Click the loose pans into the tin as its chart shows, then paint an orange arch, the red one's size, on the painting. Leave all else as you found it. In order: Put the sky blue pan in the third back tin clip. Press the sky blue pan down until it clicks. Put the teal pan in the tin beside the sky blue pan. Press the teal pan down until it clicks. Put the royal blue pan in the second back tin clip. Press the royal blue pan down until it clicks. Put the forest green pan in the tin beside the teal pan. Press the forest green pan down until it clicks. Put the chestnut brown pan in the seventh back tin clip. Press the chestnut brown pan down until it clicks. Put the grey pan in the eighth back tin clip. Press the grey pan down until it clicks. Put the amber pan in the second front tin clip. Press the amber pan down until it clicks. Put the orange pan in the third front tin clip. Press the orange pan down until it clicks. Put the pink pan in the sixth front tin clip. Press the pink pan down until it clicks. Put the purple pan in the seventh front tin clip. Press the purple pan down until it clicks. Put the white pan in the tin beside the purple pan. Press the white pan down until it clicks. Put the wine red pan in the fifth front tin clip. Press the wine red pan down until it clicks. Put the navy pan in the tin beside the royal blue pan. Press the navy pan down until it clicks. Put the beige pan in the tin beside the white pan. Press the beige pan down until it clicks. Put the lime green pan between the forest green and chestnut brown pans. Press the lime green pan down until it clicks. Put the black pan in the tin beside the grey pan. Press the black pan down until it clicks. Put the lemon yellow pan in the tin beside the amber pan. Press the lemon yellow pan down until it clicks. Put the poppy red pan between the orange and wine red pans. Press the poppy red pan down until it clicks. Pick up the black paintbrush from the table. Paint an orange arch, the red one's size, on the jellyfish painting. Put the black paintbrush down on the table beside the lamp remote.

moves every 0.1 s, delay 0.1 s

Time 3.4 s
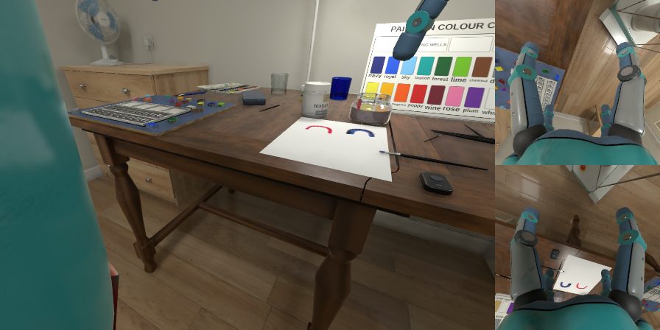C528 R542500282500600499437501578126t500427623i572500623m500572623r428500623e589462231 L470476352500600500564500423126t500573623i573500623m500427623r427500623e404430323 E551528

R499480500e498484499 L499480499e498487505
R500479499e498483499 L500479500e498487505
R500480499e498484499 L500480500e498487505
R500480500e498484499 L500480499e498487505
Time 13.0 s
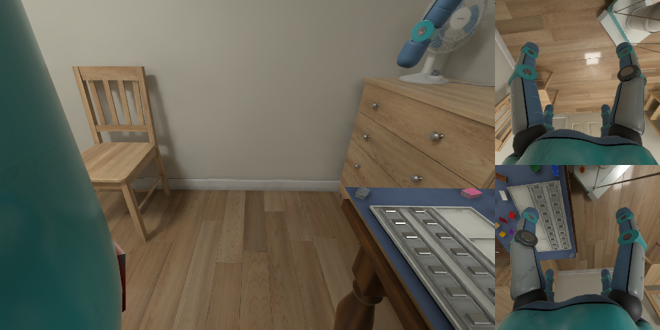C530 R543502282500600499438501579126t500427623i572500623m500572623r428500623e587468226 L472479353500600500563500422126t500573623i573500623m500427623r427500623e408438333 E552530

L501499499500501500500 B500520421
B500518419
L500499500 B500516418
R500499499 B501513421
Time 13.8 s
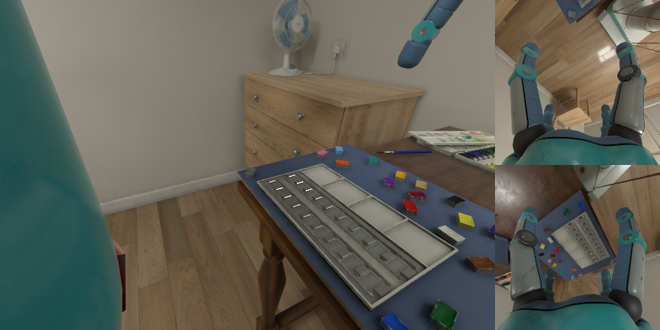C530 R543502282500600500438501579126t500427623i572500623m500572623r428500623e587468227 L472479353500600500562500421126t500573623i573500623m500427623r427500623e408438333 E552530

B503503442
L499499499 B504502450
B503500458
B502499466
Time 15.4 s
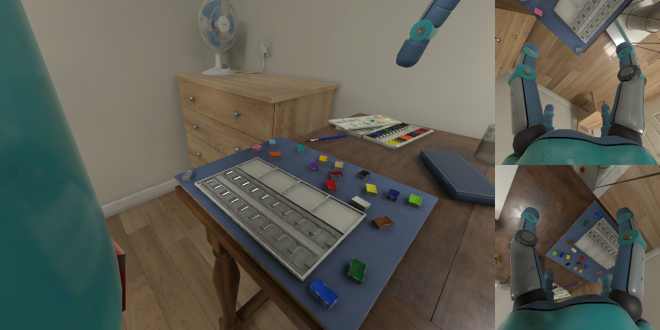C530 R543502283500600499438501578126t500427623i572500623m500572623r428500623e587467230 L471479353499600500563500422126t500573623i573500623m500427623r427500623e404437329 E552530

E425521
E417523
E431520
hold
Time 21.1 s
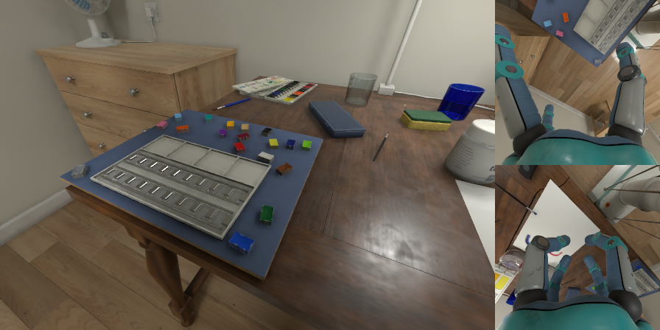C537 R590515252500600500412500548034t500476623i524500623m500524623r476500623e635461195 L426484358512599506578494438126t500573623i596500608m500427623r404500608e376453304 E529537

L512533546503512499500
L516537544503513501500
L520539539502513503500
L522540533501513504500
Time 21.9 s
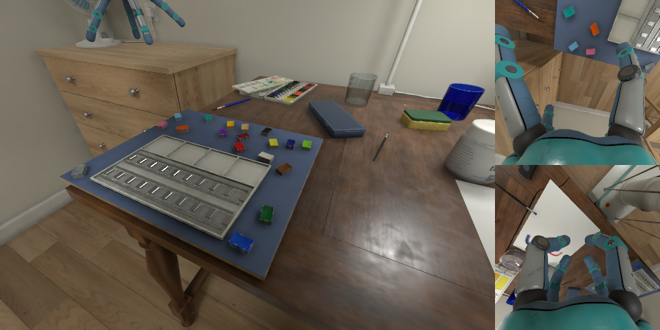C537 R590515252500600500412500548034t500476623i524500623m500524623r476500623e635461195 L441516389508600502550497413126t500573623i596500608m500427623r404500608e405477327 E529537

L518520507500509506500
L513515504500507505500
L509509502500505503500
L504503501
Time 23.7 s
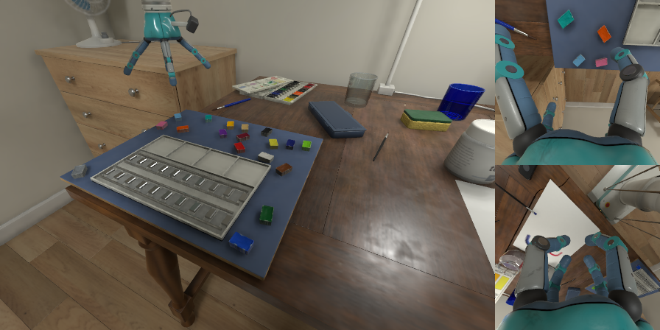C537 R590515252500600500412500548034t500476623i524500623m500524623r476500623e635461195 L448538392500600500538500407109t500561623i596500608m500439624r404500608e415487328 E529537

L499527499t500495500m500511500
L500513499t500495500m500511500
Lt500494500m500511500
Lt500493500m500511500
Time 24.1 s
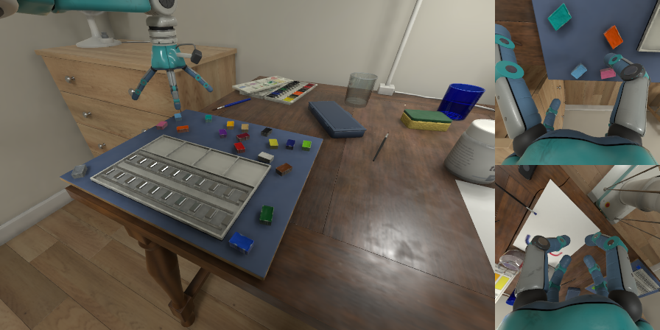C537 R590515252500600500412500548034t500476623i524500623m500524623r476500623e635461195 L448549392500600500537500407090t500554624i596500608m500451623r404500608e416490328 E529537

Lt500492500m500512500
Lt500492500m500512500
Lt500492500m500512500
Lt500492500m500513500
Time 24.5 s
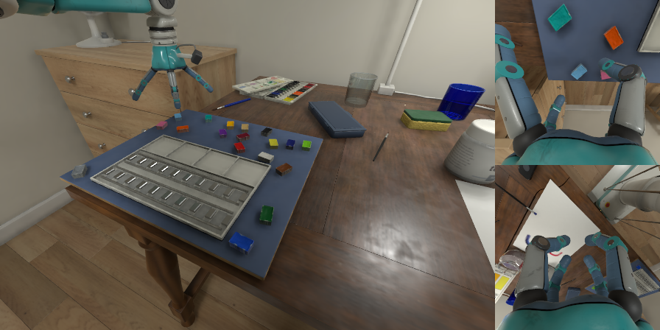C537 R590515252500600500412500548034t500476623i524500623m500524623r476500623e635461195 L449549392500600500537500407067t500545624i596500608m500464624r404500608e416490328 E529537

Lt500488500m500506500
Lt500487500m500506500
Lt500487499m500504499
Lt500497499m500507498
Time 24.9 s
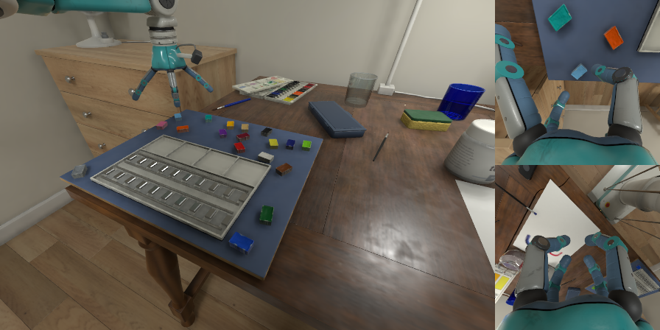C537 R590515252500600500412500548034t500476623i524500623m500524623r476500623e635461195 L449549392500600500537500407044t500531624i596500608m500473624r404500608e416490328 E529537

Lt500493497i498500502m500515495r502500502
Lt500498500i501500500m500501500r499500500
Lt500495499i500500501m500504499r500500501
Lt500502501i501500500m500493502r499500500
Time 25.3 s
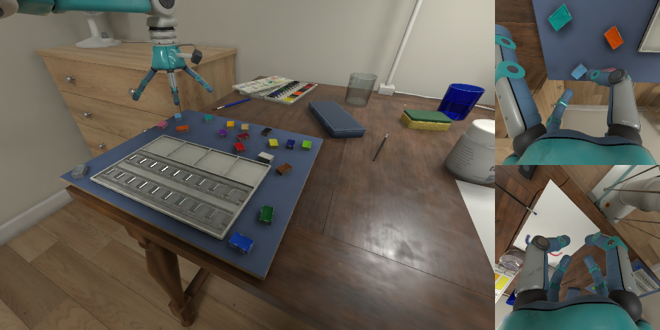C537 R590515252500600500412500548034t500476623i524500623m500524623r476500623e635461195 L448549392500600500537500407030t500525622i596500608m500482621r404500608e416490328 E529537

Lt500499501
hold
hold
hold
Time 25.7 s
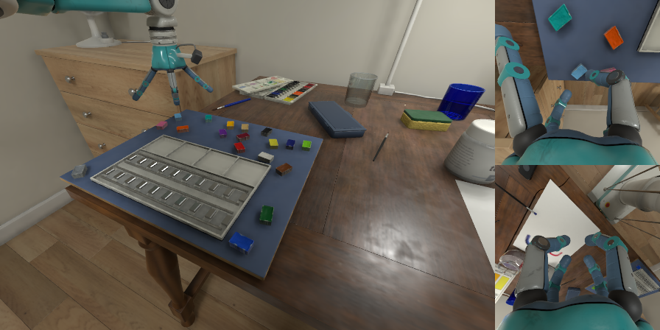C537 R590515252500600500412500548034t500476623i524500623m500524623r476500623e635461195 L448549392500600500537500407034t500524623i595500610m500477623r405500610e416490328 E529537

L498513499500499500500
L496527499500498500500
L497527499500498500500
L499517499t500496500m500503500
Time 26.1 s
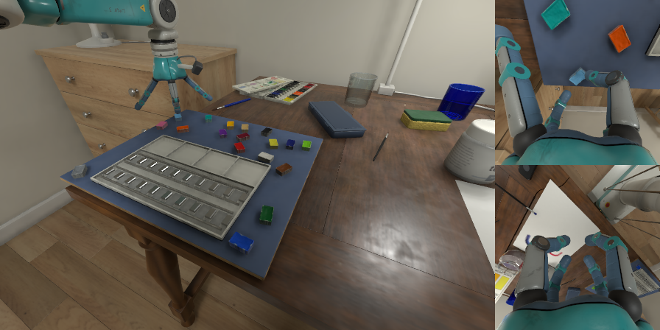C537 R590515252500600500412500548034t500476623i524500623m500524623r476500623e635461195 L448557392500600500539500408034t500524623i595500610m500476623r405500610e418493327 E529537

L500510499500499500500t500495500m500504500
L500507499t500495500
L500504500t500496500m500504500
Lt500499500m500501500
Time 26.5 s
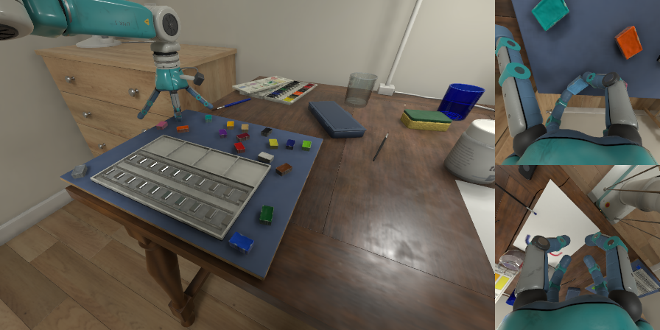C537 R590515252500600500412500548034t500476623i524500623m500524623r476500623e635461195 L448561392500600499540500408027t500519623i595500610m500479623r405500610e419495327 E529537

Lt500496498i500500499m500506498r500500499
L499501500t500492496i498500502m500511495r502500502
Lt500491496i495500504m500513494r505500504
Li494500504r506500504
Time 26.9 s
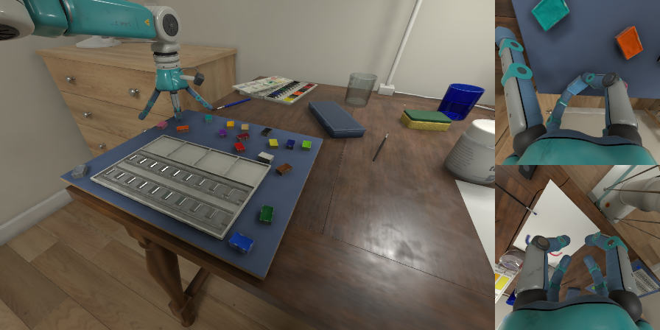C537 R590515252500600500412500548034t500476623i524500623m500524623r476500623e635461195 L448561392500600499540499408024t500518623i590500614m500480622r410500614e419495327 E529537

L499498500t500491496i494500504r506500504
L499491500i494500504r506500504e497500499
L499482498501501500500i494500504r506500504e491498499
L501481485500506499500
L502485471500511500500i495500503r506500503
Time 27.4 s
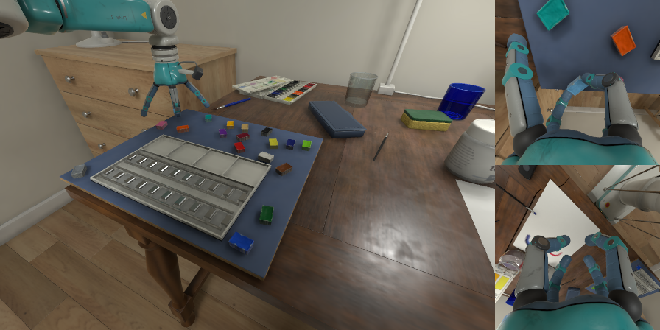C537 R590515252500600500412500548034t500476623i524500623m500524623r476500623e635461195 L448556391500600500538500408024t500518623i584500618m500480622r416500618e417494327 E529537

L503491457500516500500
L504496448499521499500
L505499444499523499500i498500501r504500502
L505499444499523500500
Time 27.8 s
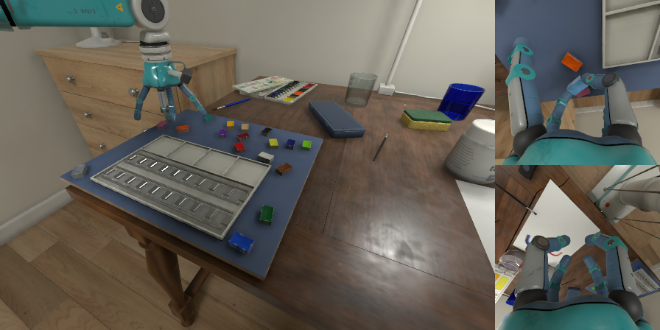C537 R590515252500600500412500548034t500476623i524500623m500524623r476500623e635461195 L450553369500600500509500400024t500518623i580500620m500480622r422500620e398494320 E529537

L505499444499523500500
L505499445499522500500i498500501
L505501445499522499500
L505503446499522499500
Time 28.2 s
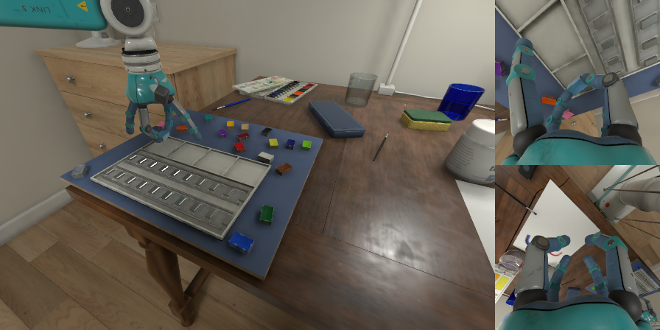C537 R590515252500600500412500548034t500476623i524500623m500524623r476500623e635461195 L452554346500600500475500403024t500518623i578500621m500480622r424500622e389492314 E529537

L504503457499518500500
L503503471500512500500
L501502485500506500500
L500500495
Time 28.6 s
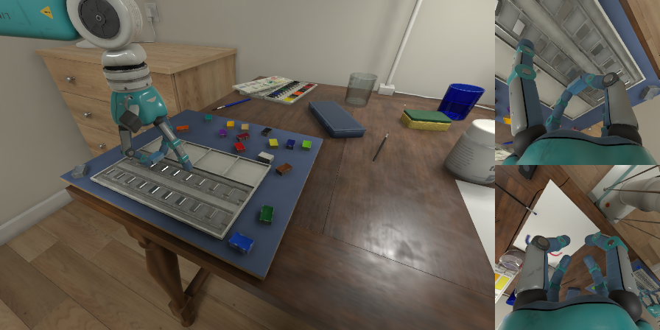C537 R590515252500600500412500548034t500476623i524500623m500524623r476500623e635461195 L454556332500600500457500410024t500518623i578500621m500480622r424500622e386492312 E529537

hold
hold
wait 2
L500499500
hold
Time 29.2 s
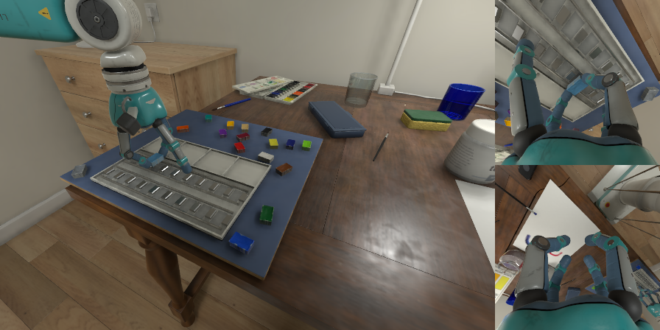C537 R590515252500600500412500548034t500476623i524500623m500524623r476500623e635461195 L454556333500600500456500410024t500518623i578500621m500480622r424500622e386492312 E529537

L500499500
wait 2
L500503501500499500500e500506498
L500507502
L499507502500499500500
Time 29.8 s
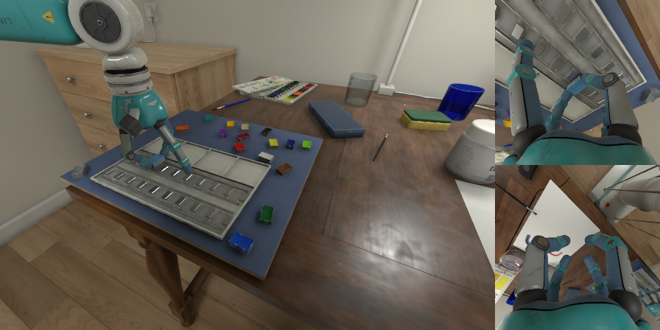C537 R590515252500600500412500548034t500476623i524500623m500524623r476500623e635461195 L454558333500600500457500410024t500518623i578500621m500480622r424500622e386494312 E529537

L500504500t500494498i499500500m500510496
L500502500t500498499m500503499
Lt500501500i501500500m500499500
Lt500502500i501500500m500498500
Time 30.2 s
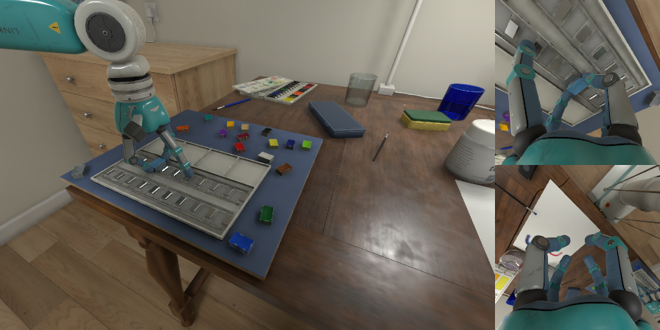C537 R590515252500600500412500548034t500476623i524500623m500524623r476500623e635461195 L454559333500600500458500409026t500519623i577500621m500480623r424500622e387495312 E529537

Lt500502500m500497500
hold
Lm500499500
hold
L500497499
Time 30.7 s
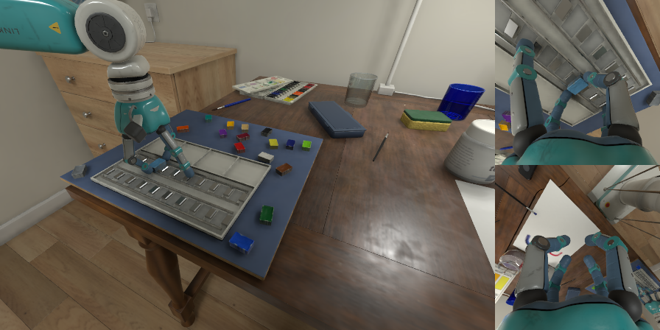C537 R590515252500600500412500548034t500476623i524500623m500524623r476500623e635461195 L454559334500600500458500409030t500521623i578500621m500477623r424500622e387495312 E529537

L500490499
L500483502t500501500i502500499r497500499
L505487511t500502500i509500494r489500494
L509496520t500502500i510500494m500499500r488500493
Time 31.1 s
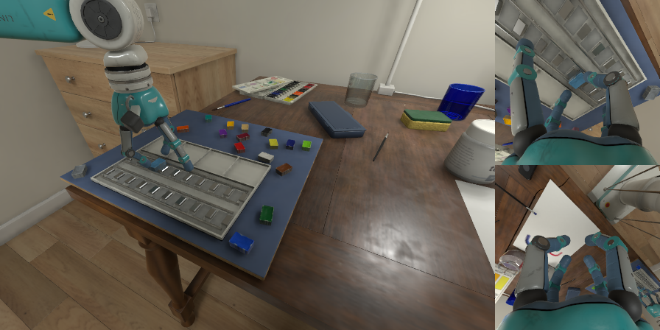C537 R590515252500600500412500548034t500476623i524500623m500524623r476500623e635461195 L455555336500600500458500409031t500522623i580500620m500477623r421500620e387493313 E529537

L507502515t500502500i510500493r489500493
L503504505i510500492r490500493
L500505500i509500493r491500493
L500507499
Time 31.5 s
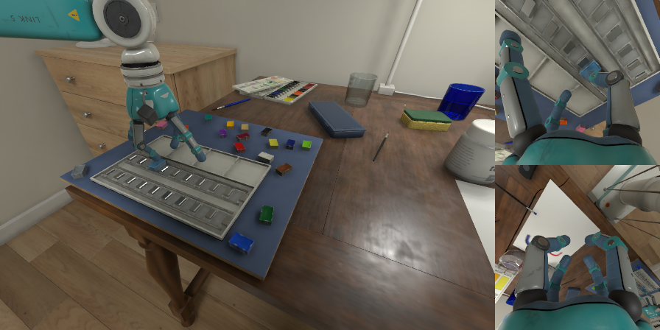C537 R590515252500600500412500548034t500476623i524500623m500524623r476500623e635461195 L457557340500600500458500409034t500524623i592500611m500476623r407500612e390495314 E529537

L500509499
L500512499r498500498
L500512500
Lt500502502
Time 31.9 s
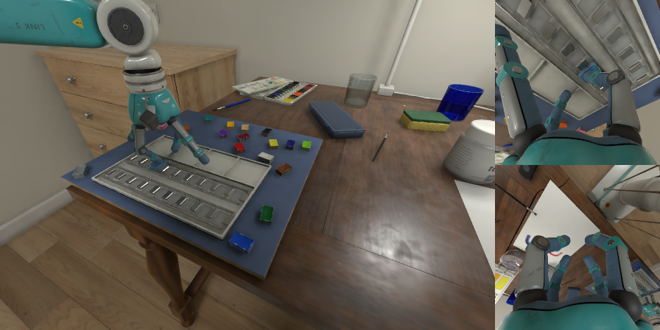C537 R590515252500600500412500548034t500476623i524500623m500524623r476500623e635462196 L457558340499600499458499409032t500522621i596500609m500476623r406500610e391496315 E529537

Lt500502503r497500497
hold
L500509500t500502504
L500502500t500503504r498500498
L500494501
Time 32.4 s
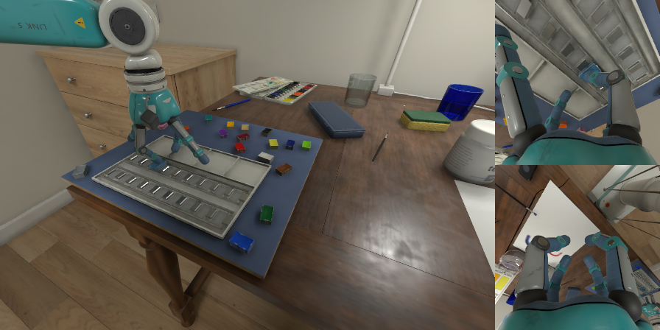C537 R590515252500600500412500548034t500476623i524500623m500524623r476500623e635462195 L457558340499600499458498409032t500522622i596500609m500476623r406500610e391495315 E529537

L500487501
L500482502501499499500t500501500
L503485513501495499500t500499498
L507491528501490500500
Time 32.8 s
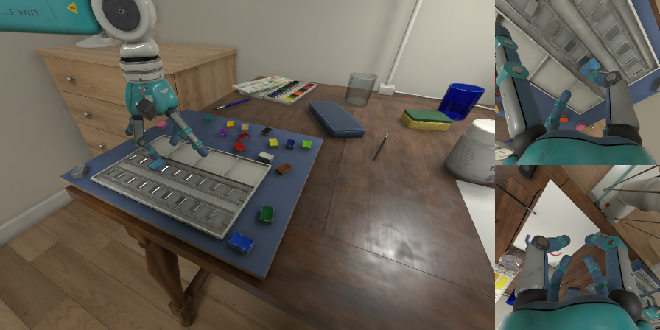C537 R590515252500600500412500548034t500476623i524500623m500524623r476500623e635461195 L457552341500600499459500409035t500525625i596500609m500476623r406500611e391493316 E529537

L512495543500486501500
L515497552500483500500
L516498556501481500500
L516499557501481500500
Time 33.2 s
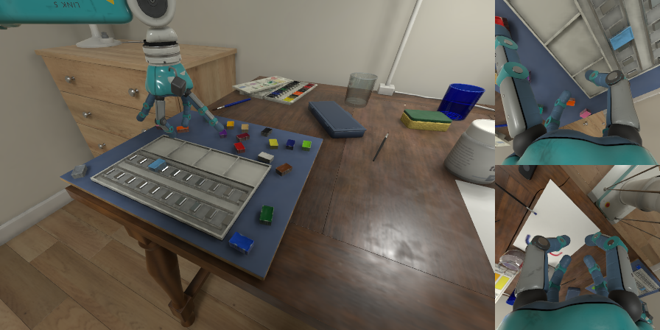C537 R590515252500600500412500548034t500476623i524500623m500524623r476500623e635461195 L462551360500600499480499402034t500524623i596500609m500476623r406500611e404494322 E529537

L515499555501481500500
L514500553501482501500
L512501544501486501500
L509501532502489500500
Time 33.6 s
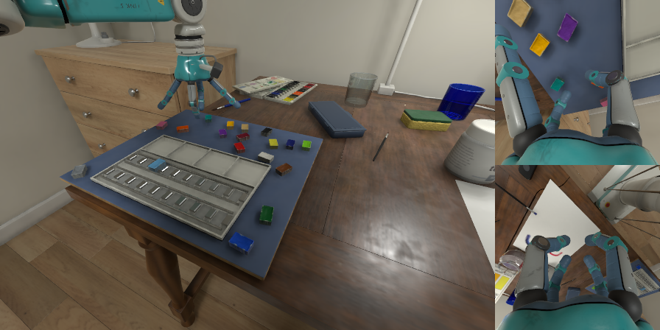C537 R590515252500600500412500548034t500476623i524500623m500524623r476500623e635461195 L468552383500600499508499400034t500524623i596500609m500476623r406500611e425493329 E529537

L504500517502494500500
L501499507
hold
hold
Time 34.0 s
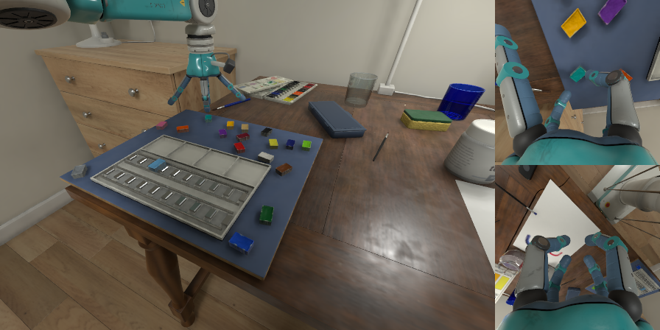C537 R590515252500600500412500548034t500476623i524500623m500524623r476500623e635461195 L470552390500600500515500401034t500524623i596500609m500476623r406500611e431492330 E529537

L499507499500499500500
L499515498500498500500
L500517498
L500514499t500496500m500503501
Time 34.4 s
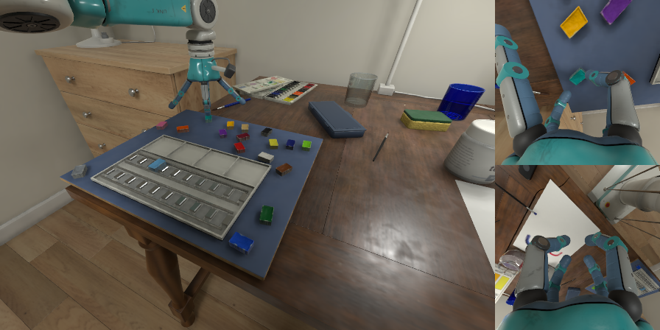C537 R590515252500600500412500548034t500476623i524500623m500524623r476500623e635461195 L470557389500600500517500401034t500524623i596500609m500476623r406500611e432494329 E529537

L500511499t500495500m500504501
L499508500t500495500m500504500
L499503500t500495500m500506500
Lt500497499m500505498
